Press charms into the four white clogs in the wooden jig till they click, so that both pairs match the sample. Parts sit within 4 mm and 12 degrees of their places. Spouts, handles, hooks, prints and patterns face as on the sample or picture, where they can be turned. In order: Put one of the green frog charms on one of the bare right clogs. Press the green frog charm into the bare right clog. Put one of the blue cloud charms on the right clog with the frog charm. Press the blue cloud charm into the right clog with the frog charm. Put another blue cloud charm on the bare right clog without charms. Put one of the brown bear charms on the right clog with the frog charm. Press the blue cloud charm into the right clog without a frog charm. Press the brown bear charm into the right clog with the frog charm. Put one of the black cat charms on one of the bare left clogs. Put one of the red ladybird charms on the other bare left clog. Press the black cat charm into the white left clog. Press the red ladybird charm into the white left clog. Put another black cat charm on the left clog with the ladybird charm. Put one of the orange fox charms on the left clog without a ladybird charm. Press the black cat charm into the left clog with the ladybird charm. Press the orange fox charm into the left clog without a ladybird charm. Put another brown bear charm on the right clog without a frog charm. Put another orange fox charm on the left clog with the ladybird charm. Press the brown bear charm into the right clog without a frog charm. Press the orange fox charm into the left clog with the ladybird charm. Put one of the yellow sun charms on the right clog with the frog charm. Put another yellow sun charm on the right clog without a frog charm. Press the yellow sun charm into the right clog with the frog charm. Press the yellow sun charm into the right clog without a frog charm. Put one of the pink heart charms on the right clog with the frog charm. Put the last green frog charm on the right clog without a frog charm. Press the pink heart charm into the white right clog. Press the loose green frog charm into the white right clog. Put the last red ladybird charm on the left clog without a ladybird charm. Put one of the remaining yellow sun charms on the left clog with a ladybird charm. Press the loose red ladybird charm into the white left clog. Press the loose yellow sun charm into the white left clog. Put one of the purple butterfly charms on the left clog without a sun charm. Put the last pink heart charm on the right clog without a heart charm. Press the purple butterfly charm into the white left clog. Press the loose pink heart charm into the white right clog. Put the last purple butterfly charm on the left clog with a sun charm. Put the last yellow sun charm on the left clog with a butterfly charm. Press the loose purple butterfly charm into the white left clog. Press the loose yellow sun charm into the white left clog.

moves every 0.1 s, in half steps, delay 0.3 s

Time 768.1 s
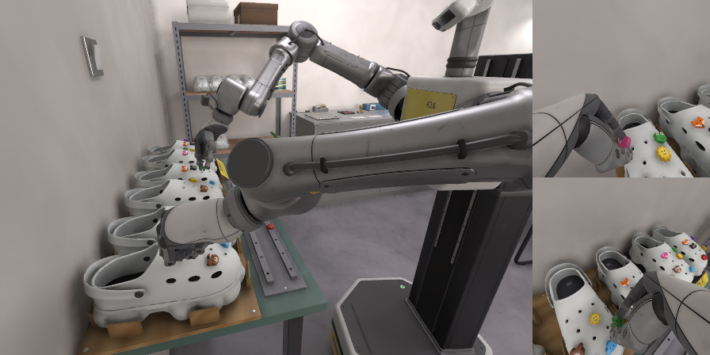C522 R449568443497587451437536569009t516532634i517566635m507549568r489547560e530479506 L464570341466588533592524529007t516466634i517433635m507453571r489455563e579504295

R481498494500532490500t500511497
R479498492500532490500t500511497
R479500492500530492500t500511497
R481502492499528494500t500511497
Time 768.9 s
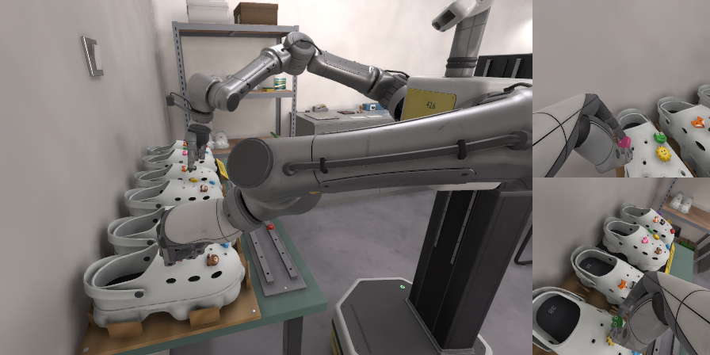C522 R440568440490588453478544587009t516532634i517566635m507549568r489547560e525491488 L464570341466588533592524529007t516466634i517433635m507453571r489455563e579504295

R500502500500504500500t500511497
Rt500511497
R504498503t500511497
Rt500511497
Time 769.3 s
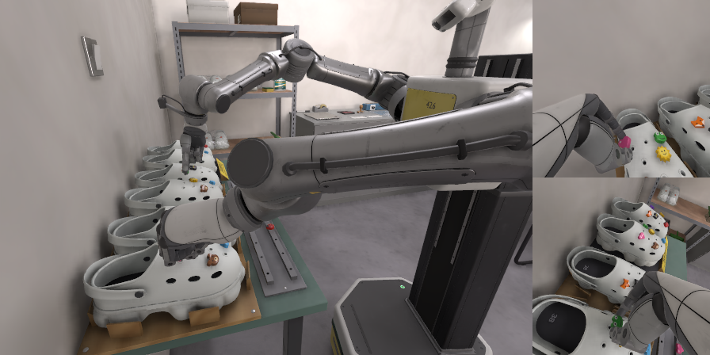C522 R438570438488588454485544589009t516532634i517566635m507549568r489547560e524494484 L464570341466588533592524529007t516466634i517433635m507453571r489455563e579504295

Rt500511497 Lt502493498i501505499m500500501r500500501
Rt500511497
Rt500511497 L503498505
R506496503t500511497
Rt500511497 Lt502495499i501507498
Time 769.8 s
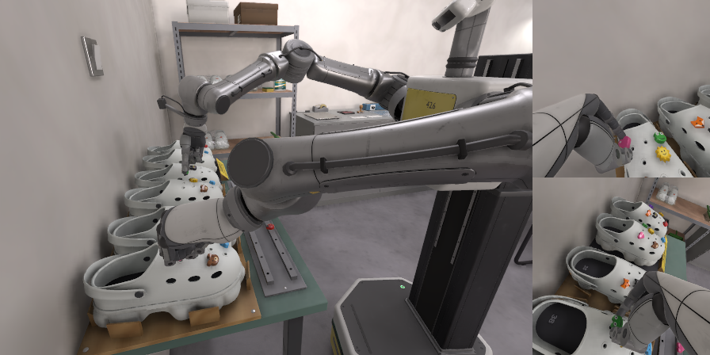C522 R438570438487588455486544589009t516532634i517566635m507549568r489547560e524494484 L464570341466588533592524529006t516465634i517433636m507453572r489455564e579504295

Rt500511497
R502498502t500511497
Rt500511497
R502502500t500511497 L501500504
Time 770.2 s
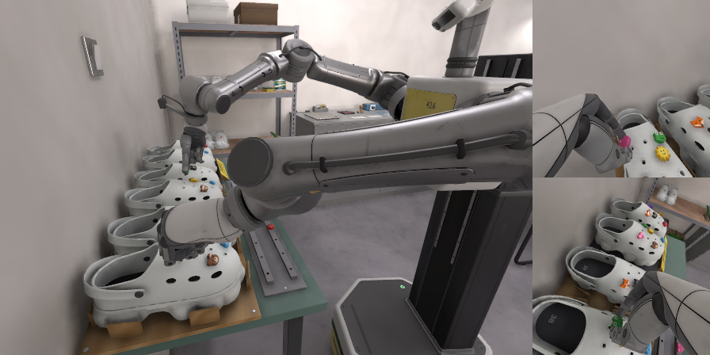C522 R438570438487588455486544589009t516532634i517566635m507549568r489547560e524494484 L464570342466588533592524529006t516465634i517432636m507453572r489455564e579504295

R503508496500498498500t500511497 L500506508498500502500
R501512494t500511497 L499512508495500503500
R501514494t500511497 L499514508
R501512496t500511497e498518477 L499510508
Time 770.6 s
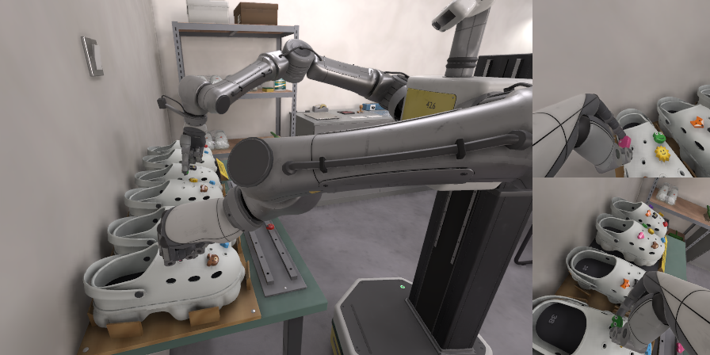C522 R438570438488588455486544589009t516532634i517566635m507549568r489547560e524495483 L464570342466588533592525529007t516466634i517433636m507453572r489455564e578504295

R502508498t500511497 L499506506
R502502498t500511497i502490497
Rt500511497
Rt500511497 Lt502494499i500506499
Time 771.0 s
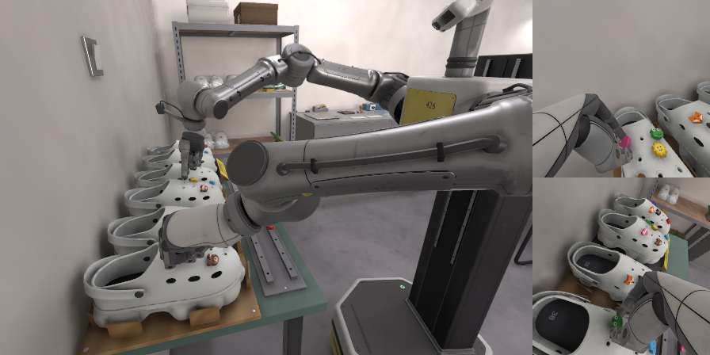C522 R438573436489588455486544589009t516532634i517566635m507549568r489547560e524497481 L463573343465588531592526529007t516466634i517433636m507453572r489455564e577506296

Rt499511497 Lt502494499
Rt499511497 Lt502494499
Rt500506499i501495499 Lt501497499i500503499
R504498503502500500500t500499500i500499500 Lt500501500i501500500
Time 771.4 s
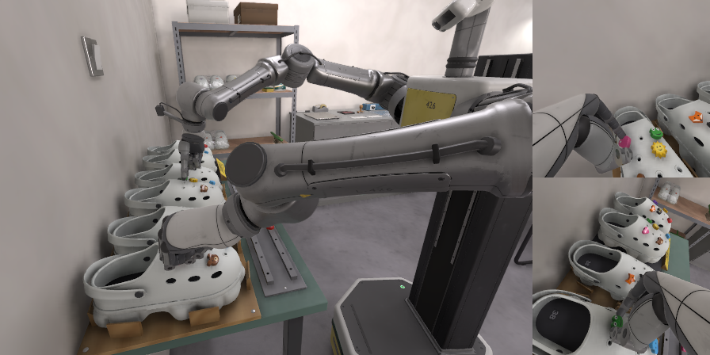C522 R438574436489588455486544589009t516532634i517566635m507549568r489547560e524497480 L463573343465588531592526529007t516465634i517433636m507453572r489455564e576506296

Ri500501500 L502498502500498502500
Lt500501500i500499500
R504498503t500499500i500501500 Lt500501500
Ri500501500 Lt500501500i500498500
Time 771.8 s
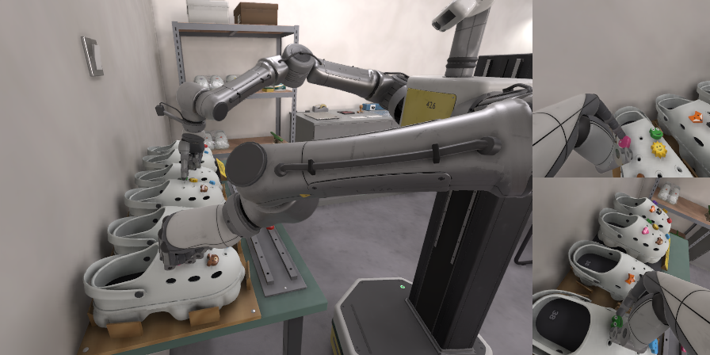C522 R438574436488589455486543589011t515531634i517567636m507549568r489547560e524497480 L463573343465588531592526529008t516466634i517432636m507453572r489455564e576506296

R504496503t500497500i500503500 L504496503t499504500i500496500
R503494505 L504494503t499505500
R504488509t500499500i500503500m500499505r500498504 L506488499500500502500t500503500m500500502r500501502
R508476514506502501500i499502500m500499506r500499506 L513478494500498508500m500501504r500501504
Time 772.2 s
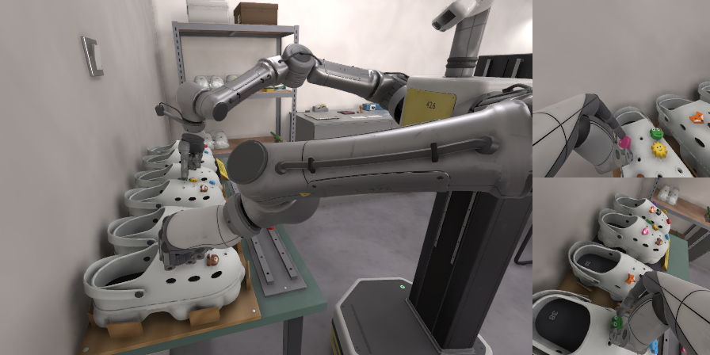C522 R438574436488589455486543589013t515530634i517568636m507549568r489547560e524497480 L463573343464588531592527529010t516468634i517430636m507453572r489455564e577506296

R508478522514504503500m500500506r500499506 L504474489501496515500i499501499m499500506r500501505
R508494534516504503500m499501505r500499506 L483476483501494516500t500499500m499500505r500501504
R506506532512502502500m499501504r500499505 L476486487501494515500r500500503
R502506521m500500502r500499504 L486492497m500500502r500500502
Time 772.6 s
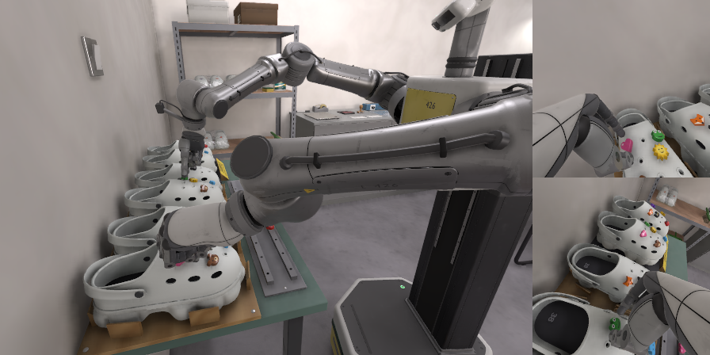C522 R438570439487591460486538591016t515528634i517572636m507548573r489545565e524495480 L464569341459586531590532531015t515471634i517427636m507453576r489456568e580506294

R503500507502500500500m500500502r500499502 L498496502m500500502
Rm500500502
hold
Rm500500502
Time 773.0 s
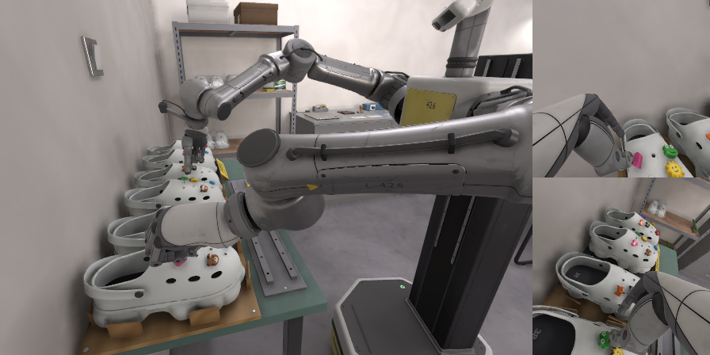C522 R438572443486593465487533593016t515529634i516572636m507548576r489544570e525494482 L460568339453583530587537533014t515471634i516428635m507453579r489456571e579508294

R502500502 L502500502
R502508498 L499506506
R503512494m500499501 L497512507
R501514492 L499516508
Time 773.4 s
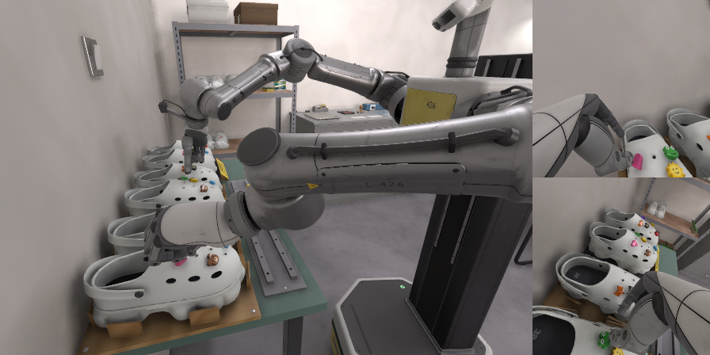C522 R438571443486593466487533594016t515529634i516572636m507548579r489543571e525494481 L460568339453583530586537533014t515471635i516428635m507453580r489456571e579508294

R502512490 L500516508
R500520488 L496522509
R498526487 L494526509t499505501
Rt499496502 L492524509
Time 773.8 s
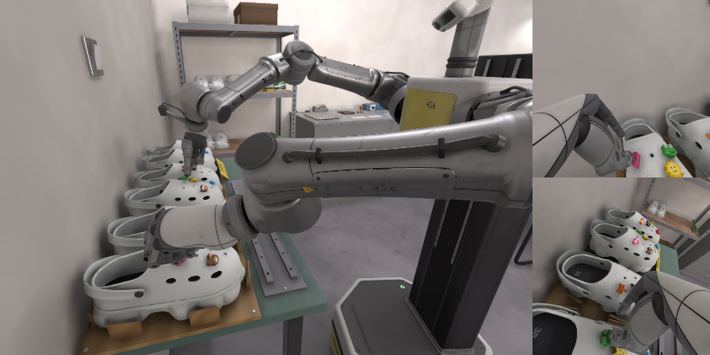C522 R438573442485593465487533594014t515530634i516572636m507547580r489543571e524496480 L460570340452583530586538534011t516468634i516428635m507453580r489456571e578510294

R497526493t499494502 Lt498509502
Rt499492503 Lt498511502
Rt498490503 Lt498512502
R497524495t498489503i500501500 Lt497514503i500499500
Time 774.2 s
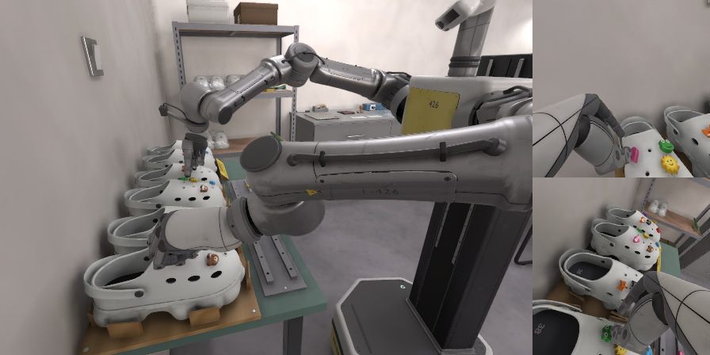C522 R439573440485592465487534593010t516534633i516572636m507547580r489543571e524498479 L460571341452583530586538533007t516464633i516428635m507453580r489456571e577511295

R498516498t498488503 L493518507t497516503
R501504504t498488502 L495512503498500500500t497517503
R506488509t498488502 L500500500t497518503
R514472513504496501500t498489501e508464510 L509490496t497518503e506486499
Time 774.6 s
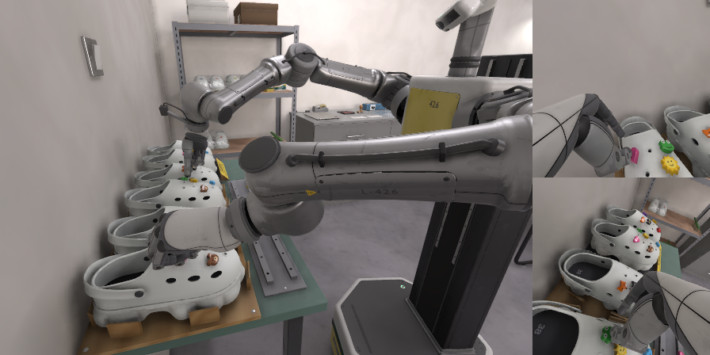C522 R439573441485592464487534593011t516533634i517573636m507547580r489543571e524498479 L460571341453583530586537533009t516465632i516427635m507453580r489456571e577511295

R531464506506488503500t500497500 L517482495498500500500t497517503
R552470494506482503500t501505499 L524474501498502500500
R561484487506474503500t501507499 L530478512494506499500t501494499
R561496479506468503500t501506499 L534488523493508497500t502488498
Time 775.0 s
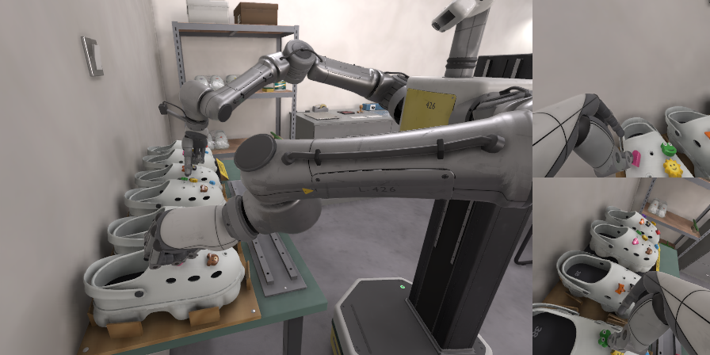C522 R440570443486593466484532593023t514521636i517573636m507547580r489543571e526489483 L460570339453583530587537533023t514479635i516427635m507453580r489456571e579508294

R553504476508466501500 L537496531491512492500t502488498
R547506476507468503500e511476496 L538502534490514490500
R545508478507468503500e511478496 L536502533488516490500
R547506478507466503500e508482500 L536502533486518489500
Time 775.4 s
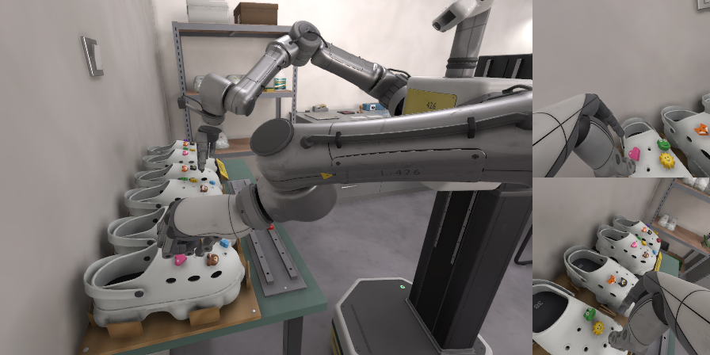C522 R453568439490594468464527589017t515527635i517573636m507547580r489543571e530479488 L467566342457585529589536527020t514476635i516427635m507453580r489456571e583504293

R545506480507466503500e508486500 L532504533486518489500
R540508481507466503500e506490499 L530506534488518490500
R538510481507466503500e504492499 L529506532488518490500
R536508480506466503500e505492497 L529506530488518490500
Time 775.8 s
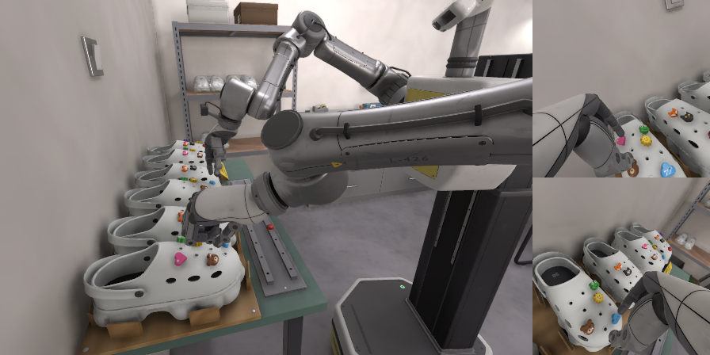C522 R463570433495596472442520579016t515528634i517573636m507547580r489543571e533473487 L475567349467591524594531513016t515472634i516427635m507453580r489456571e584500294

R538510481506466503500e503496496 L531506530488518490500
R538510481507466503500 L531506532488516490500
R538510481507468503500 L529508532486516489500
R538512481507468503500 L529508532486518487500
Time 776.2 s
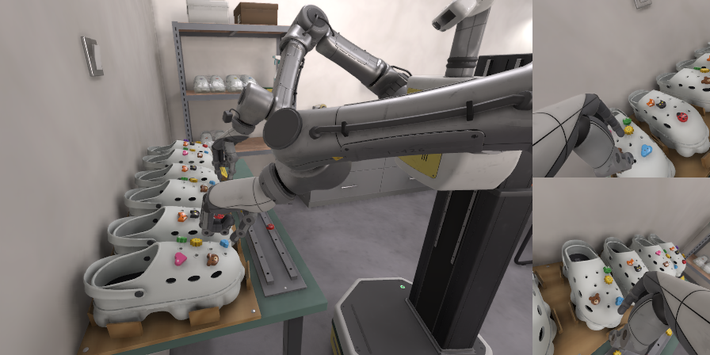C522 R471572429499597477423514562016t515528634i517573636m507547580r489543571e534470487 L481569355477595519597524497016t515472634i516427635m507453580r489456571e583498295

R536512480507466503500 L530508534488518488500
R536512480506466503500 L532512533488516490500
R539514479506466503500e499502494 L531512532489516492500
R541516479507466505500 L529512532489514492500
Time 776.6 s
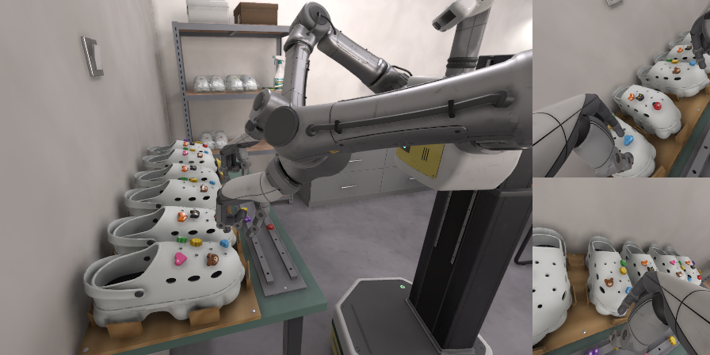C522 R479575424501599484409508541016t515528634i517573636m507547580r489543571e535469487 L488571361487599512597514482016t515472634i516427635m507453580r489456571e580497296

R541518479507466505500 L529514530491512492500
R541520479506468503500 L525514527493510493500
R541522477506468503500 L522516523495508495500
R543526476507466503500 L517514517496506497500
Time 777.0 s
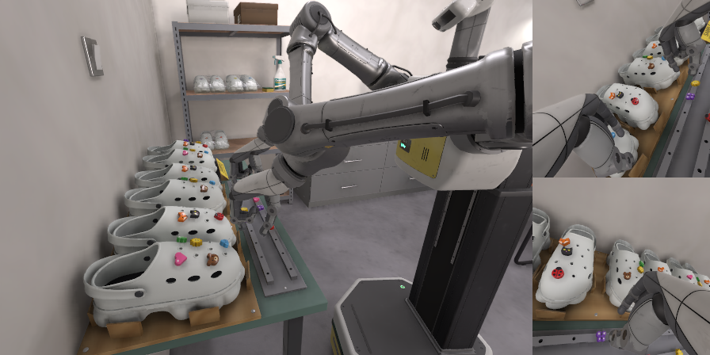C522 R487578420501599490401503517016t515528634i517573636m507547580r489543571e535470485 L494575368495600504595506471016t515472634i516427635m507453580r489456571e576497298

R543530478507468503500e491520482 L510510510
R539534479506472503500e489524482 L505506507498500500500
R532536482504478501500e487530485 L503502505498500500500
R525536488502482500500e486534489
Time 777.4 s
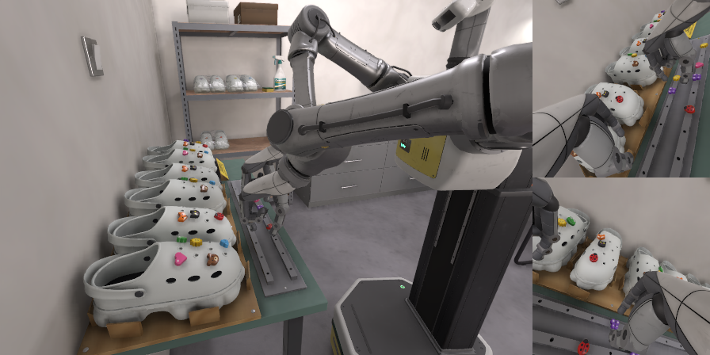C522 R496584414500600496400500491016t515528634i517573636m507547580r489543571e533473483 L498578372498600501594502465016t515472634i516427635m507453580r489456571e574497299

R515528495502488502500e487528493 L502498502
R508518500502494500500
R504508501500498500500
hold
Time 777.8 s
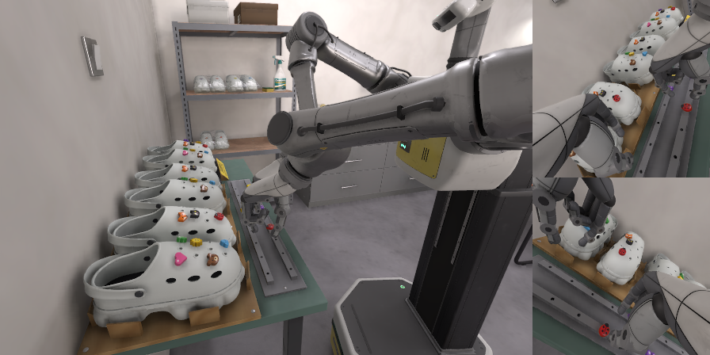C522 R502592411499600499403499475016t515528634i517573636m507547580r489543571e531479480 L498579372499600500594501465016t515472634i516427635m507453580r489456571e573497300

hold
hold
hold
hold
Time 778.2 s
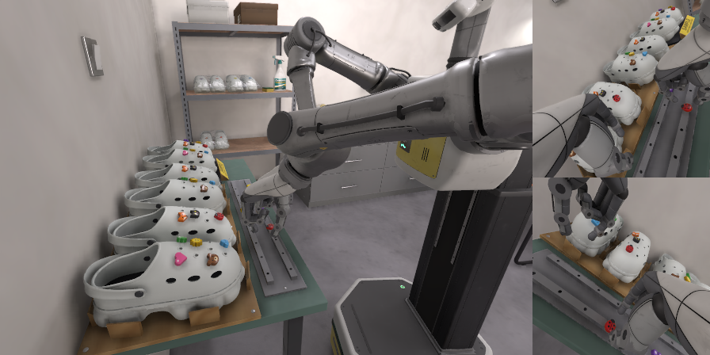C522 R502594411499600500404499474016t515528634i517573636m507547580r489543571e530480480 L498579372499600500594501465016t515472634i516427635m507453580r489456571e573497300

R500498502
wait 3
R502508500500502500500
R500520500
R500526502500502500500
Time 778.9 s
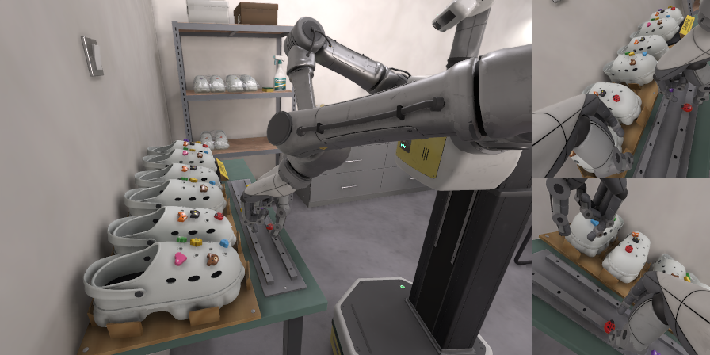C522 R502594411499600500404499474016t515528634i517573636m507547580r489543571e530480480 L498579372499600500594501465016t515472634i516427635m507453580r489456571e573497300

R502524502t500502500i499497500
R504518503500502500500t501505500i500494500
R502510502i500494500
Rt501505500i501493500
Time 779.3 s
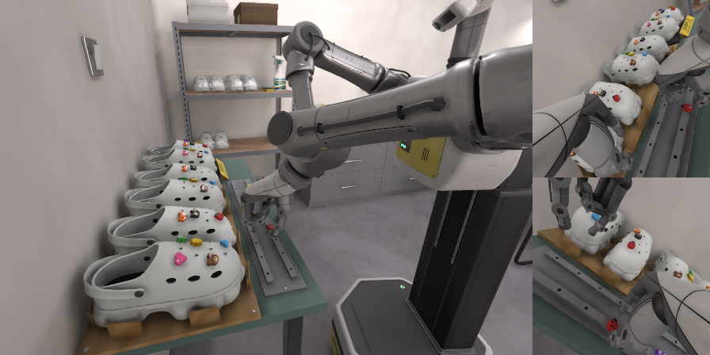C522 R502599411499600500403499475016t515528634i516573636m507547580r489543571e528485479 L498579372499600500594501465016t515472634i516427635m507453580r489456571e573497300

Rt500501500i500498500
Rt500505499i501494498
Rt501509497i502490496m500500497r500501497
R504488501t501512497i502488496r500500497
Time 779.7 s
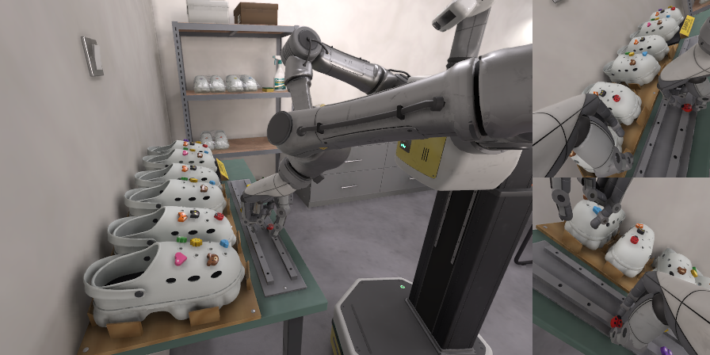C522 R502601411499600500403499476010t515532635i517568636m507547580r489543571e528486479 L499579372498600500594502465016t515472634i516427635m507453580r489456571e573497300

R502476502t501512497m500500496r500500497e508482500
R496466509500500502500t501512497i501488497m500500497r500500497e509476506
R488462518499500504500t501512497m500500497r500500497e509470516
R473460536499500506500t501512497m500500497r500500497e505474536 L500500512
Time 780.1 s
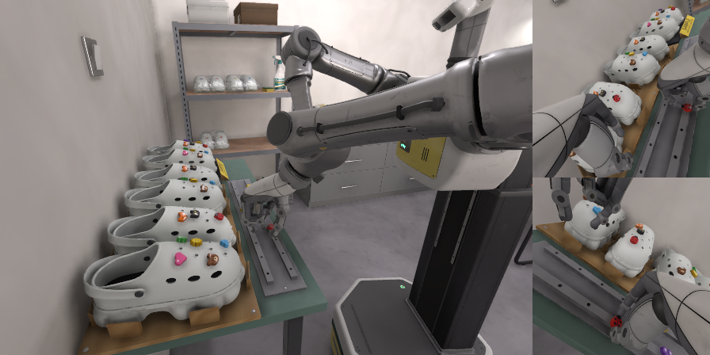C522 R502598411499600500403499476008t516533634i517566635m507547577r489544568e529484479 L498579372499600500594501465016t515472634i516427635m507453580r489456571e573497300

R457458553500500510500t501512496m500500497r500501497e495494568 L496502524
R446458569502502513500t501512496m500500497r500501497e495500580 L490504543
R441460574503502517500t501512496m500500497r500501497e498498575 L485506560e446500537
R441464574502502521500t501511497m500500497e495516580 L483508578
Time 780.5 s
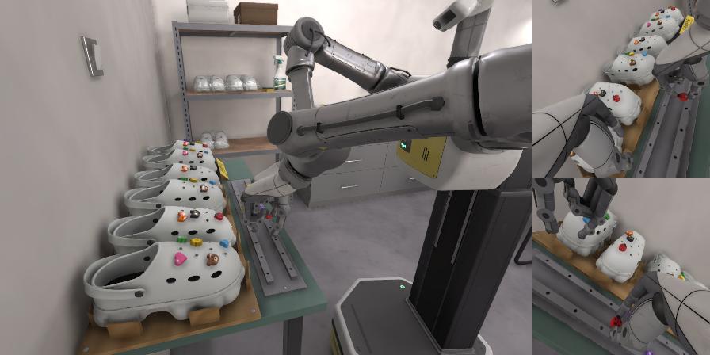C522 R497591416495600500403495476008t516533634i517566636m507547574r489544565e529479488 L498579373499600500594501465016t515472634i516427635m507453580r489456571e571497301

R441466576502504521500t501511497m500500497r500501498e496522585 L479510588500500500500
R439468576502504521500t501512497m500501498e498532587 L476512593
R437468576502502523500t501512497m500501498r500502499 L478514596
R439472576502502523500t501512497e504534576 L478516596
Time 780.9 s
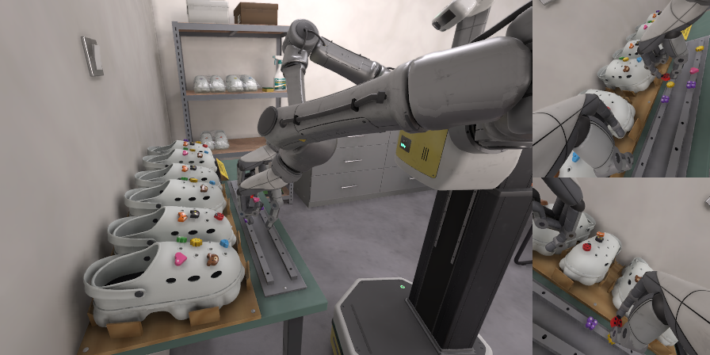C522 R482582434480598502404481478008t516533634i517566636m507547569r489545561e529480507 L494582390499600500594501465016t515472634i516427635m507453580r489456571e558498311

R439474576502502521500t501512497e506538574 L478516594
R442478570503502517500t501512497 L479518592
R448484561501502515500t501512497 L479520590
R456490549500502510500t501512497 L483520580
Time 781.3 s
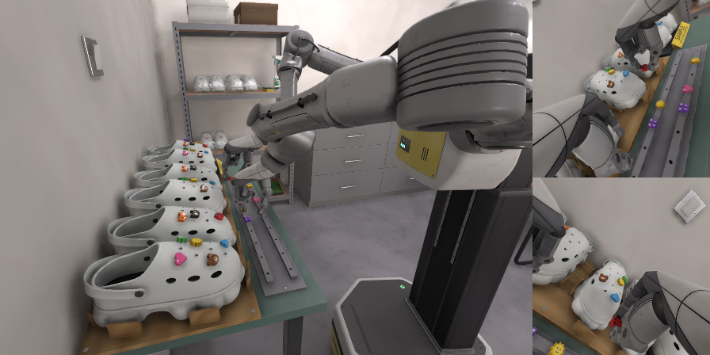C522 R468576448466594504408468479009t516533634i517566636m507548568r489547560e530487524 L489585408499600500594501465016t515472634i516427635m507453580r489456571e542501327

R464494538501500506500t501512497 L485520570
R477498524501500504500t501512497 L488518555
R488502512t501512497 L493516539
R495502503500500502500t501512497 L496514522
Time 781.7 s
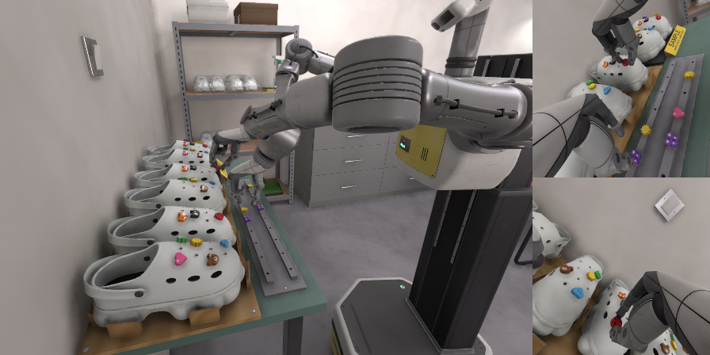C522 R457573461458591505411460479009t516533634i517566636m507548568r489547560e532490533 L484590427499600500594501465016t515472634i516427635m507453580r489456571e532506343

Rt501512497e497504495 L498512510
Rt501512497
Rt501512497
Rt501512497 L502498498
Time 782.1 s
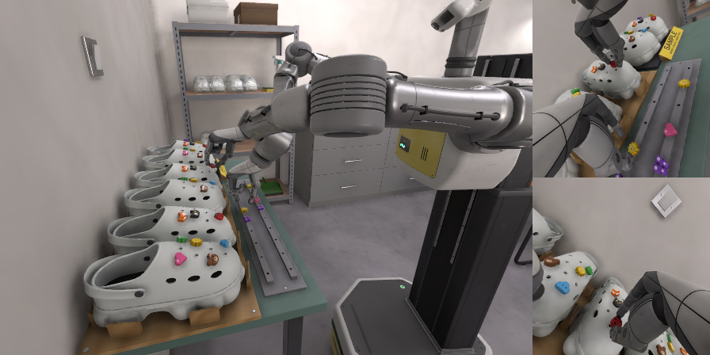C522 R453574464457590505411459479009t516533634i517566636m507548568r489547560e532491534 L481593435499600500594501465016t515472634i516427635m507453580r489456571e530510349

Rt501512497
Rt501512497
Rt501512497
R503498496t501512497 L503498496
Rt501512497
Rt501512497
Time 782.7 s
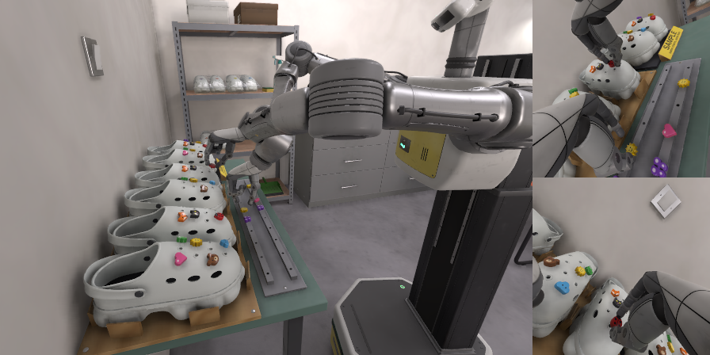C522 R454574464457590505411459479009t516533634i517566636m507548568r489547560e532491534 L481594435499600500594501465016t515472634i516427635m507453580r489456571e530510349

Rt501512497
Rt501512497
Rt501512497i502488496
R502498498t501512497 L502504498
Rt501512497 L502514498500498500500
Rt501511497 L502522498
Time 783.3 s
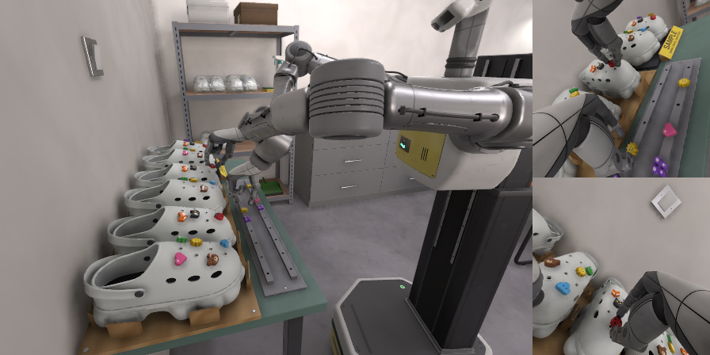C522 R454574463457590505411459479009t516533634i517566636m507548568r489547560e532491533 L481594435499600500594501465016t515472634i516427635m507453580r489456571e530510348

Rt501511497 L502526498500498500500
Rt501512497 L502522500t500498500i500503500
Rt501512497 L502514500t500497500i500505500
Rt501512497 Lt500497500
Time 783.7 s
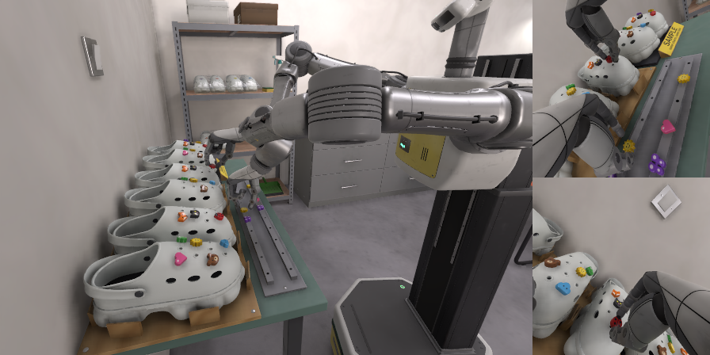C522 R454574463457590505411459479009t516532634i517566635m507548568r489547560e532491533 L482599434499600500594501467016t515472634i516427635m507453580r489456571e529513349

Rt501512497 L502500498t500496500i500505500
Rt501512497 Li500505500
Rt501512497 Lt501497500i500501500
Rt501512497i502489497 L502494500t500499500i501504499
